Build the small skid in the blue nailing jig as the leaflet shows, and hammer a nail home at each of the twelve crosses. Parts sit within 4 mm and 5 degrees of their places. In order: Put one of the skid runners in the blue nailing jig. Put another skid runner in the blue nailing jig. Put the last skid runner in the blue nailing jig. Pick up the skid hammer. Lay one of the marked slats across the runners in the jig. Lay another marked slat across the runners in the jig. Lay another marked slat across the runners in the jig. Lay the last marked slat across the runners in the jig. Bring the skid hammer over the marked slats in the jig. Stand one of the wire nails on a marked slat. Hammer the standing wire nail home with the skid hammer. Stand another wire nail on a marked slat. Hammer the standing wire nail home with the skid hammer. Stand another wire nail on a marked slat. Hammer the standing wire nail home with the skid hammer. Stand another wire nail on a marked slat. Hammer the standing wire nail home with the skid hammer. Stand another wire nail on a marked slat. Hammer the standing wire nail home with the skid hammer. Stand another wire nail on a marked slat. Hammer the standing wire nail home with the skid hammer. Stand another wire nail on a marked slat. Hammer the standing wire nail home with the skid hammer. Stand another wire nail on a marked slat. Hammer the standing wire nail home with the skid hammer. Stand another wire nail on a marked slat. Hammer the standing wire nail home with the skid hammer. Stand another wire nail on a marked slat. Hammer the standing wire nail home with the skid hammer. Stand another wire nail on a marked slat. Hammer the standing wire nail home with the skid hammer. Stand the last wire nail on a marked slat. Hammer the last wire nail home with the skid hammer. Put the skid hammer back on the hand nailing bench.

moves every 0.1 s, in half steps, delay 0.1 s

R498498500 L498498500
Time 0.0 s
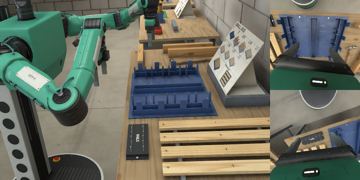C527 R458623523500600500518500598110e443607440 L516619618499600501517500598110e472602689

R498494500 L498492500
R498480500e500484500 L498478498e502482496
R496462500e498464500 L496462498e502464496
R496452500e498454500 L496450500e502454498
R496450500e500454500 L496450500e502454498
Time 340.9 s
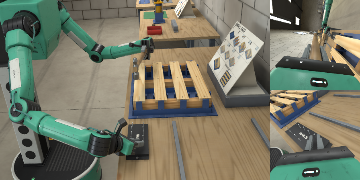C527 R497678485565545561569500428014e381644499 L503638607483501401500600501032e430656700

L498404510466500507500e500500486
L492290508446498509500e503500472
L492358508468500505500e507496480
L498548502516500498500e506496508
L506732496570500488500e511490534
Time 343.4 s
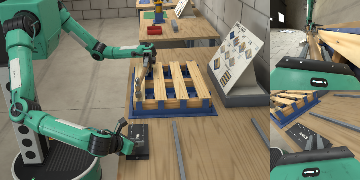C527 R497678485565545561569500428014e381644499 L506651608483514402501599514037e432654703

L492360508464502507500e505496480
L498540502514500498500e504496508
L504730496570498486500e507492532
L502670502550500491500
L496404508468500507500
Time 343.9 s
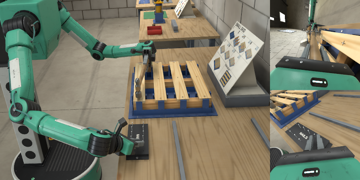C527 R497678485565545561569500428014e381644499 L505654607484520403503598520045e433653703

L492288508440500512500
L492360508464502505500
L498540502512500498500
L504728496568498488500e507492532
L502668500550500491500e505494524
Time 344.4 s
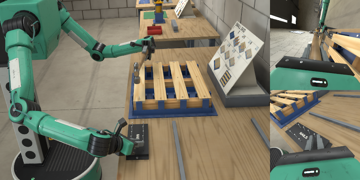C527 R497678485565545561569500428014e381644499 L505640607483508402499600508032e432654701

L496404506468500505500e498504484
L492288508438500512500e499504468
L492358510462502507500e505496478
L498534504510500498500e504496506
L502730496568500486500e505494528
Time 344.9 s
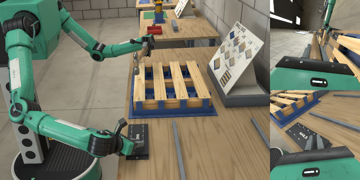C527 R497678485565545561569500428014e381644499 L505628608483494402497600495032e433654700

L502672500550500489500e504494518
L496402504468500507500e498504482
L492286506438500514500e499504468
L492358508462502507500
L496454508
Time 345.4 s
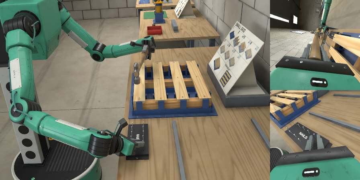C527 R497678485565545562569500428014e381645499 L505628608483494402497600495032e432654701

hold
hold
L496494500492500500500
L496492500490500500500
L494486498488500502500
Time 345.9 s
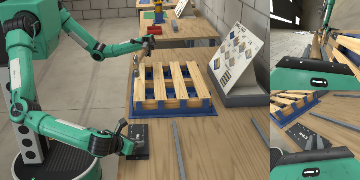C527 R497678485565545561569500428014e381644499 L505627608483494402497600494032e433654701

L494508500494500500500
L502640518536500493500
L511736538570500488500
L502552514514498498500e505496520
L487318474446500511500e503500462
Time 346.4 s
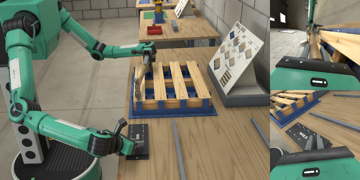C527 R497678485565545561569500427014e381644499 L506653612483516403501599516039e432654705

L485310470456500507500e509496456
L492438496490500500500e506496484
L507646526546500493500e503496536
L515742544574500486500e508490556
L502552516514500498500e500498510
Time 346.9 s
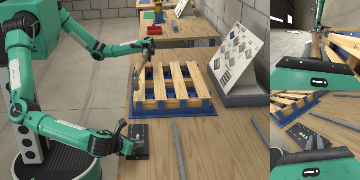C527 R497678485565545561569500427014e381644499 L505646610483515403501599515033e433654703

L485316474442500512500e497506450
L483308470446500509500
L492410492474500505500
hold
hold
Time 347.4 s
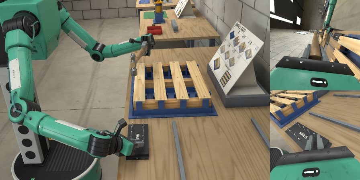C527 R497678485565545561569500427014e381644499 L504625607483492402497600493032e433654700

L487500526494494500500
L473508549496488500500
L466518577496484500500
L462520591494482500500
L461524597494480500500
